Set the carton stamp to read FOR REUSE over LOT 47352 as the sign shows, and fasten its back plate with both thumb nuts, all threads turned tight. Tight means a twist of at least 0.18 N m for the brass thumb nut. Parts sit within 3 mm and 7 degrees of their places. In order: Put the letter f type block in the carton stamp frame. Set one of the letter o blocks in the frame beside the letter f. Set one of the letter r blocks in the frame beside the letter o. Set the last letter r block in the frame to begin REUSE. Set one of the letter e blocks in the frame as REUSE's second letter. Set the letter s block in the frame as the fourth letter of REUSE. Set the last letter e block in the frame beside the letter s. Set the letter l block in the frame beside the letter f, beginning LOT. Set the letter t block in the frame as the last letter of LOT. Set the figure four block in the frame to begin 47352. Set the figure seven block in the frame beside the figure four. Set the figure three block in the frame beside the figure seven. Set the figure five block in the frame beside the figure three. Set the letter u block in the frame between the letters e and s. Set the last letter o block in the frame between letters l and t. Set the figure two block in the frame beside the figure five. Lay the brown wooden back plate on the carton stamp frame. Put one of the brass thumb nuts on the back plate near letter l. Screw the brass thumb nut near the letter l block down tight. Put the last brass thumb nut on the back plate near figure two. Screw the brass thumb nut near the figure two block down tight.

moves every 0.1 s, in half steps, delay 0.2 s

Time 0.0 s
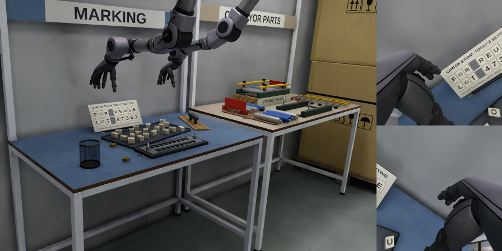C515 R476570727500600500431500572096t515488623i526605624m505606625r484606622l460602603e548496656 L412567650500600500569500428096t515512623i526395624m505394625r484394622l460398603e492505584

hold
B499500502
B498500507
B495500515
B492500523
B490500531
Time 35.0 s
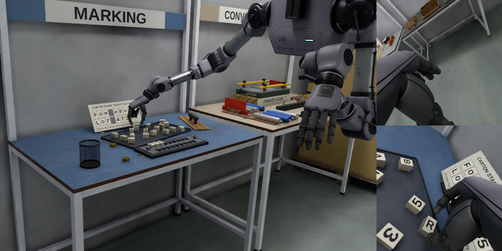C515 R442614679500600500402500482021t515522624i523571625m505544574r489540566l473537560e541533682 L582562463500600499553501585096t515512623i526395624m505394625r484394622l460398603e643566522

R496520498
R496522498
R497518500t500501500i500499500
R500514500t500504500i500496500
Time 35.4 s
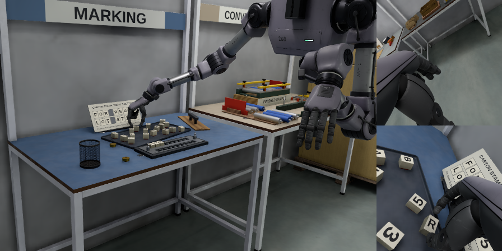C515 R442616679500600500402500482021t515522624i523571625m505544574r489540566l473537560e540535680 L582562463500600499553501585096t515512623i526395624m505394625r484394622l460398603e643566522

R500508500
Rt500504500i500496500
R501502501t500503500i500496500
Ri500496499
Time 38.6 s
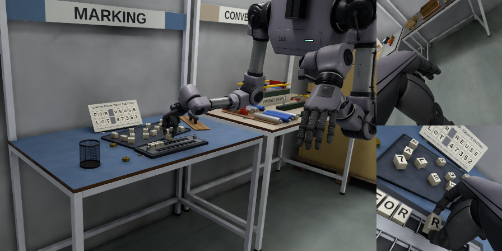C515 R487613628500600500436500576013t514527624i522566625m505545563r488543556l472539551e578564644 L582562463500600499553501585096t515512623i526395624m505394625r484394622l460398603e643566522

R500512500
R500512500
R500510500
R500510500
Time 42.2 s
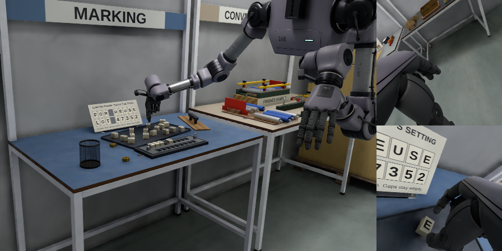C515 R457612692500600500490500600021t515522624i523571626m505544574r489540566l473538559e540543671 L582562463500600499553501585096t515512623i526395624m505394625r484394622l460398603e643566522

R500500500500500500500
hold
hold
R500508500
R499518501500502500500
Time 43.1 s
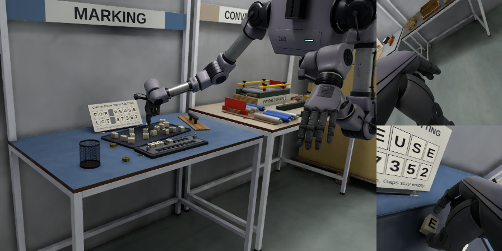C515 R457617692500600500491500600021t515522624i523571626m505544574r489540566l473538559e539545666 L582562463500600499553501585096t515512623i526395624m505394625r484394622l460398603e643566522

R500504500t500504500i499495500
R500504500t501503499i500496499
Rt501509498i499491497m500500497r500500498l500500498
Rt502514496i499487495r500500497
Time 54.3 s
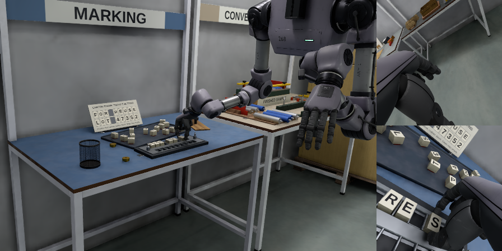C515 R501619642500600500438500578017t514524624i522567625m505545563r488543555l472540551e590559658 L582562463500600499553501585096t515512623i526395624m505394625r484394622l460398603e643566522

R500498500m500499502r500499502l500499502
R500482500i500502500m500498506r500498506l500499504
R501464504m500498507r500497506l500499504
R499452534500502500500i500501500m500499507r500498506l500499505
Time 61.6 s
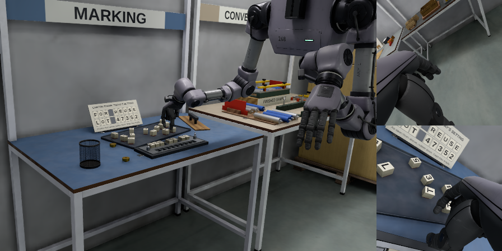C515 R481608645500600499451500587021t515522624i523571625m505544573r489540565l473538559e571558661 L582562463500600499553501585096t515512623i526395624m505394625r484394622l460398603e643566522

R381502493501524501500
R386508492501520501500
R398516494501516501500
R434528493500512500500
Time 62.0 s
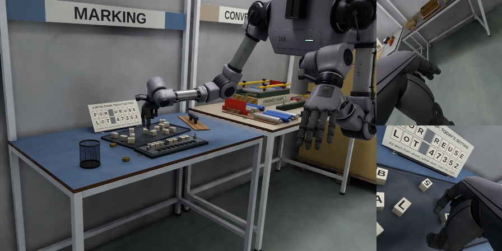C515 R456608644500600500468500595021t515522624i523571625m505544574r489540566l473538559e546558645 L582562463500600499553501585096t515512623i526395624m505394625r484394622l460398603e643566522

R468534497
R492526500501502501500
hold
hold
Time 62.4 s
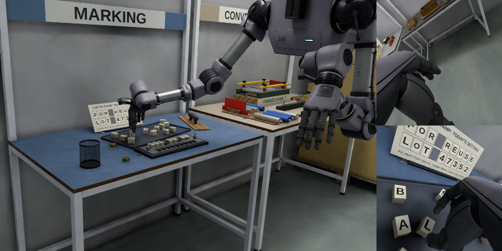C515 R443613643501600500475501597021t515522624i523571625m505544574r489540566l473538559e530552632 L582562463500600499553501585096t515512623i526395624m505394625r484394622l460398603e643566522

hold
R500510503
R498518504499498501500
R498520504
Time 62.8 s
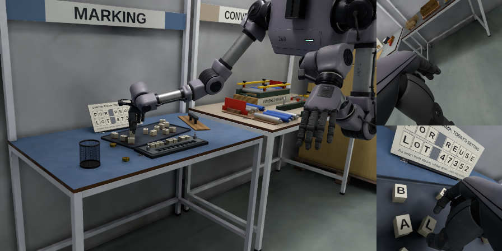C515 R443614643500600500475500597021t515522624i523571625m505544574r489540566l473538559e530551631 L582562463500600499553501585096t515512623i526395624m505394625r484394622l460398603e643566522

R499518501t500501500i500499500
R500512500t500505500i499496500
R499506499
R500504500t500504500i499496500
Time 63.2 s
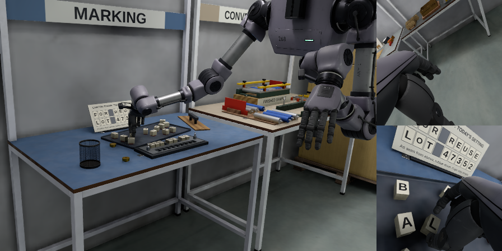C515 R443618643500600500474500597020t515522624i523570625m505544574r489540566l473538559e529551630 L582562463500600499553501585096t515512623i526395624m505394625r484394622l460398603e643566522

R500504500t500501500i500499500
Rt501506499i500494499m500500498r500500499l500500499
Rt501512497i499489497m500500497r500500497l500500497
Rt501513497i499487496m500500497
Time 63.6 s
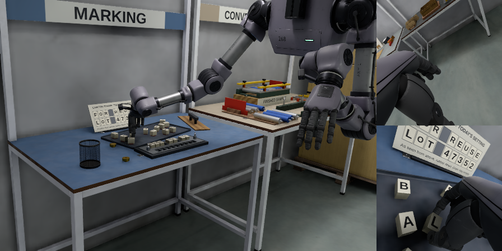C515 R443619643500600500475500597015t515526624i522567626m505544574r489540566l473538559e529551630 L582562463500600499553501585096t515512623i526395624m505394625r484394622l460398603e643566522

Rt502514497i499486496m500500497r500500497l500500498
R500496500m500500497r500500497l500500498
R500474500m500500497l500500498
R503450494m500500497r500500497l500500498
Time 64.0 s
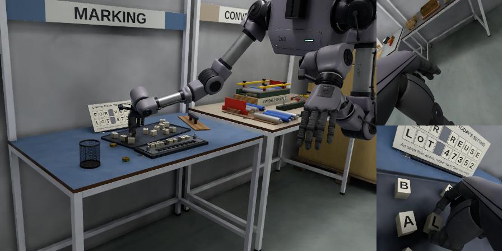C515 R443619643500600500475500597013t514527624i522566625m505544570r489540562l473538556e529551630 L582562463500600499553501585096t515512623i526395624m505394625r484394622l460398603e643566522

R527442467500492500500
R553450434501482499500m500500497r500501497l500501498
R574472409501474499500
R581488397500470500500m500500497r500501498l500501498
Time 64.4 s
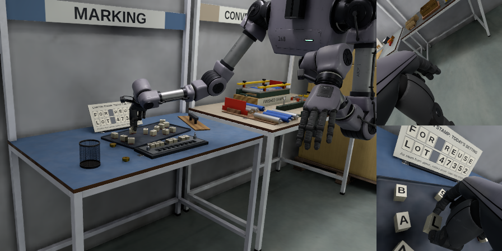C515 R446609639499600500471500596012t514527624i522566625m505544567r489540559l473538554e533553633 L581562463500600500553501585096t515512623i526395624m505394625r484394622l460398603e643566522

R583498395499470499500
R583504395499470499500
R580510398500472500500t504514497m500501499r500502499l500501499
R573516408500476500500
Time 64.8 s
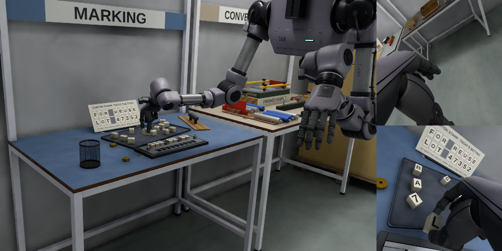C515 R463606618500600500451500587012t514527624i522566625m505544563r488541557l473539551e550562627 L582562463500600499553501585096t515512623i526395624m505394625r484394622l460398603e643566522

R550528434499482499500
R525534466499490499500
R509524489t503512496i499488496
Rt503512497
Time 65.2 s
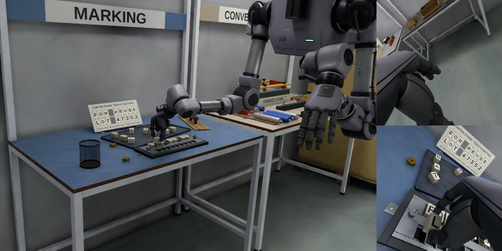C515 R477610601500600500438500579013t514528624i522566625m505545563r488543556l472540551e566565616 L582562463500600499553501585096t515512623i526395624m505394625r484394622l460398603e643566522

Rt503511497
Rt503513496i499487496
Rt503514496
R500506500
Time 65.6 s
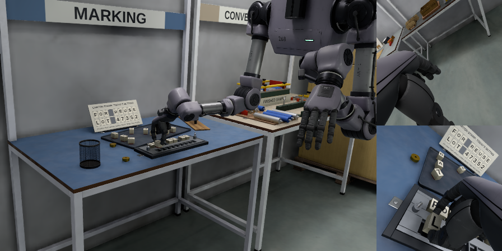C515 R477612601500600500438500578013t515527624i522566625m505545563r488543556l472540551e568565615 L582562463500600499553501585096t515512623i526395624m505394625r484394622l460398603e643566522

R500510500500498500500
R499512501
R499512501500498500500
R500512500
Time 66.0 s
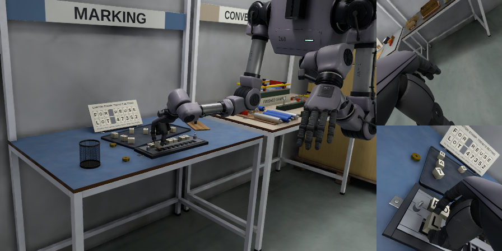C515 R477614601500600500437500578013t515527624i522566625m505545563r488543556l472540551e568565615 L582562463500600499553501585096t515512623i526395624m505394625r484394622l460398603e643566522

R500512500
R500510500
R500510500
R500510500
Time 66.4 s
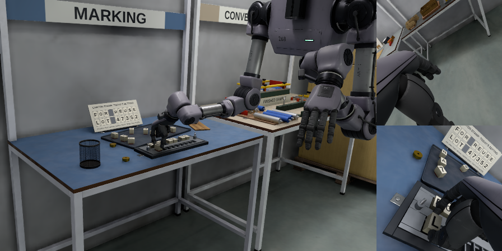C515 R477616601500600500437500577013t515527624i522566625m505545563r488543556l472540551e568565615 L582562463500600499553501585096t515512623i526395624m505394625r484394622l460398603e643566522

R500508500
R500504500
R499502499t502510497i499490497
R500504500t501503499i500497499
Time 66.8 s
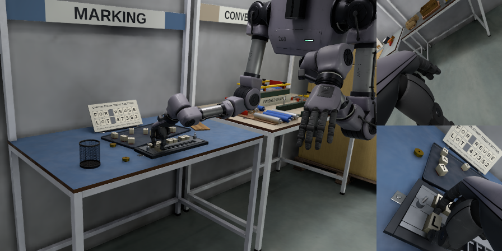C515 R477618601500600500437500577013t515527624i522566625m505545563r488543556l472540551e568565615 L582562463500600499553501585096t515512623i526395624m505394625r484394622l460398603e643566522

Rt500499500i500501500
hold
R500500500
Rt500499500i500501500
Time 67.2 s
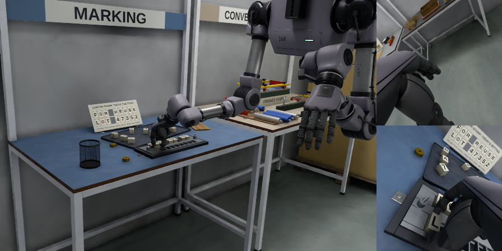C515 R477619601500600500437500577015t515526624i522567625m505545563r488543556l472540551e568565615 L582562463500600499553501585096t515512623i526395624m505394625r484394622l460398603e643566522

Rt500497500i500503500
Ri500503500
Rm500499502r500499502l500499502
R500496500t500498500m500499506r500498506l500499504
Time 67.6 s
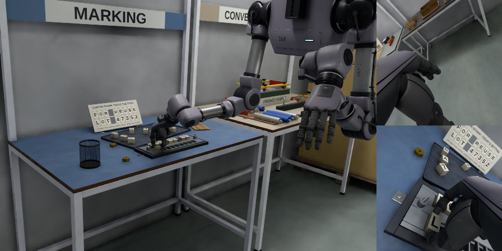C515 R477619601500600500437500577018t514524624i522570625m505545563r488543556l472540551e568565615 L582562463500600499553501585096t515512623i526395624m505394625r484394622l460398603e643566522

R500478503500496500500r500497507l501498505
R498460510500486500500t501499500m500500506r500498506l500498505
R491454541500460500500m500500506r500499504l500499505
R487460575500432500500r500500503
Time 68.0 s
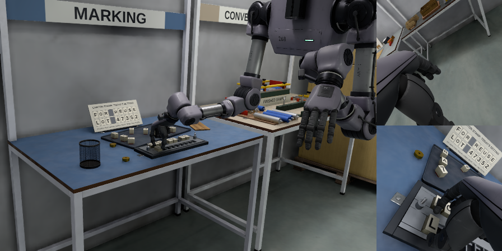C515 R477615601500600499435500576021t514522624i523571625m505544568r489540562l473538555e568565616 L582562463500600499553501585096t515512623i526395624m505394625r484394622l460398603e643566522

R484474594500414500500
R482484596501402501500m500500501
R483490590500402500500
R483496590500402500500
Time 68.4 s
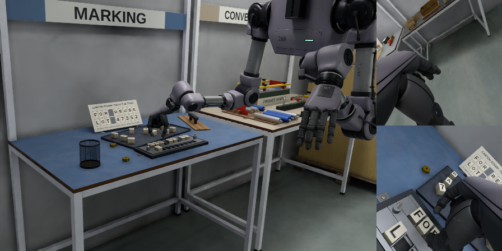C515 R474609616500600500406500534021t515522624i523571625m505544574r489540566l473537559e571565638 L582562463500600500553500585096t515512623i526395624m505394625r484394622l460398603e643566522

R483500593497410500500
R484500594497418500500
R484498589499432499500
R483500581500446500500
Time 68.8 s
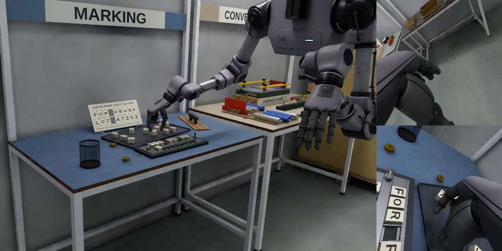C515 R471608636500600501406500466021t515522624i523571625m505544574r489540566l473537559e564545680 L582562463500600500553500585096t515512623i526395624m505394625r484394622l460398603e644566522

R483504576499456501500
R486510573500462500500
R486512573500466500500
R488518555499472499500
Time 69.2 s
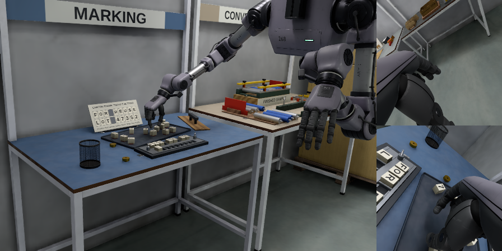C515 R467609652500600500426500432021t515522624i523571625m505544574r489540566l473537559e550521696 L582562463500600500553501585096t515512623i526395624m505394625r484394622l460398603e643566522

R493528534499478499500
R500526514499486499500
hold
hold
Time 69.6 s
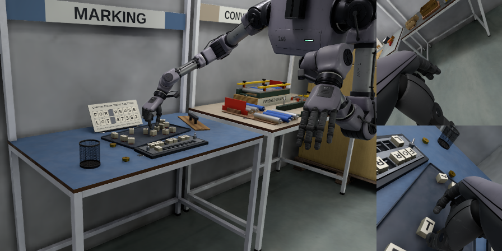C515 R465613663500600500440500420021t515522624i523571625m505544574r489540566l473537559e544518695 L582562463500600499553501585096t515512623i526395624m505394625r484394622l460398603e643566522

hold
hold
R500510497
R497518494501502501500
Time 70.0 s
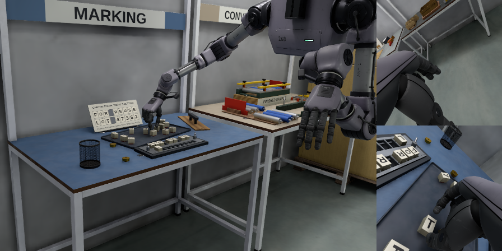C515 R465614663500600500441500419021t515522624i523571625m505544574r489540566l473537559e544520694 L582562463500600499553501585096t515512623i526395624m505394625r484394622l460398603e643566522

R497520494
R500520497t500501500i500499500
R500514500t500504500i500496500
hold
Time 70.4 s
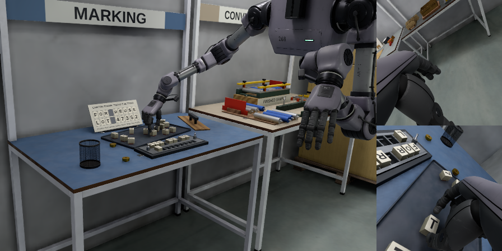C515 R465617662500600500440500420021t515522624i523571625m505544574r489540566l473537559e545524692 L582562463500600499553501585096t515512623i526395624m505394625r484394622l460398603e643566522

R500504500t500504500i500496500
Rt500503500i500496500
Rt500501500i500498500
Rt500507499i499493498m500500498r500500498l500500499
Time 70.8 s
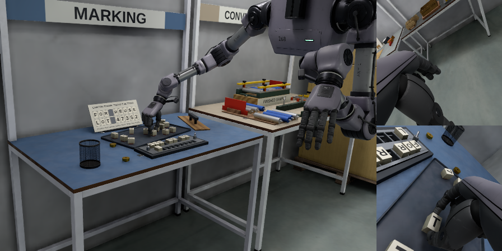C515 R465619662500600500440500420015t515525624i522567626m505544574r489540566l473537559e545526690 L582562463500600499553501585096t515512623i526395624m505394625r484394622l460398603e643566522

Rt501512497i499488496m500500497r500500497l500500497
Rt501513497i499487496m500500497r500500497
R500496500t502514496i499487496m500500497r500500497l500500497
R499476501m500500497r500500497l500500498
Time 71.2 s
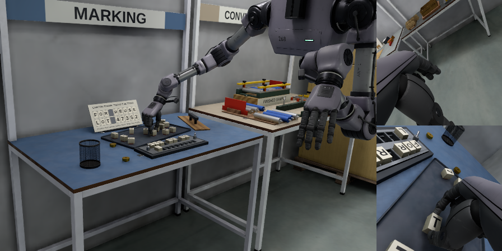C515 R465619662500600500440500420013t514526624i522565625m505544572r489540563l473537557e545526690 L582562463500600499553501585096t515512623i526395624m505394625r484394622l460398603e643566522

R500456497500502500500m500500497r500500497l500500498
R511450476501510499500m500500497r500501497l500500498
R522456450501520499500
R531468430499526499500t504513497m500500497r500501498l500501498
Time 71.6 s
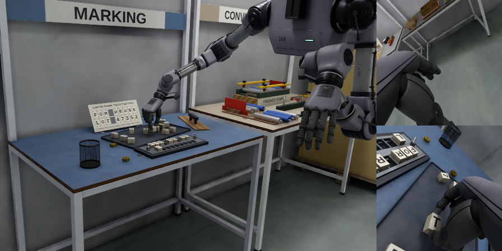C515 R465613662499600501439500421013t514527624i522565625m505544568r489540560l473537555e544521694 L582562463500600500553501585096t515512623i526395624m505394625r484394622l460398603e643566522

R531482425497528500500
R529490426499530501500m500500497r500501498
R529496429499542501500m500501498l500501499
R528500430499558501500
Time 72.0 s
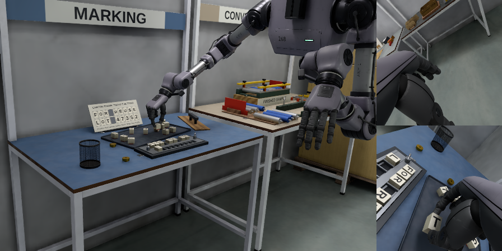C515 R471607647500600501426501433013t515527624i522565625m505544565r488541557l473538552e549517698 L582562463500600499553501585096t515512623i526395624m505394625r484394622l460398603e643566522

R526500432500574503500
R525500430501588501500
R525500427501602501500r500501500l500501499
R527504429500608500500
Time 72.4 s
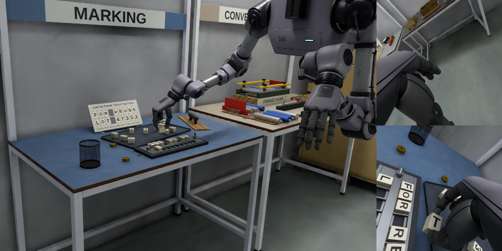C515 R477606633500600500404500473013t515527624i522565625m505545563r488542556l472539552e565538688 L582562463500600499553501585096t515512623i526395624m505394625r484394622l460398603e643566522

R528508427500608500500
R528510427503604500500
R525518436503586500500
R516530458501554499500
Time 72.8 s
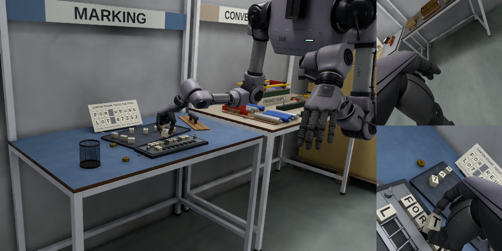C515 R483607618500600499413500549013t515527624i522565625m505545563r488543556l472540551e579563647 L582562463500600499553501585096t515512623i526395624m505394625r484394622l460398603e643566522

R509530483501528499500
hold
R500504497
hold
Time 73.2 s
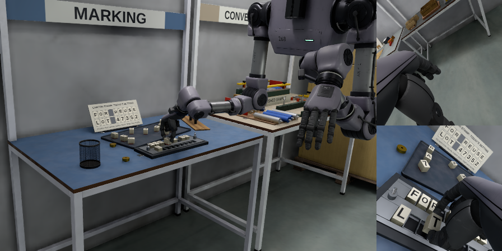C515 R487612610500600500436500577013t515527624i522565625m505545563r488543556l472540551e578566624 L582562463500600499553501585096t515512623i526395624m505394625r484394622l460398603e643566522

hold
R499504501
R500508500
R500510500
